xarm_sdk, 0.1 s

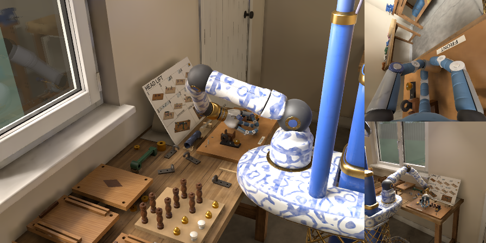R 280 -298 58, -78 -45 -42, 37 22 -91, 17, tips 0 -11 145, 18 9 146, -16 7 146. Base. Camera -153 1141 893, 43 -77 -47, -88 -46 -5
arm.set_servo_cartesian([279.9, -297.6, 58.2, -115.1, -0.2, 120.1])
arm.set_gripper_position(99)
arm.move_thumb(0.0, -11.2, 144.5)
arm.move_index(18.5, 8.7, 145.7)
arm.move_middle(-16.0, 6.7, 146.1)
base.move(0.0, 0.0, 0.0)

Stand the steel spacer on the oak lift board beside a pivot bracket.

arm.set_servo_cartesian([279.8, -297.7, 57.7, -115.2, -0.2, 120.1])
arm.set_gripper_position(0)
arm.move_thumb(0.0, -3.9, 141.1)
arm.move_index(4.8, 3.2, 139.4)
arm.move_middle(-1.4, 1.0, 138.9)
base.move(-0.2, 0.0, 0.0)
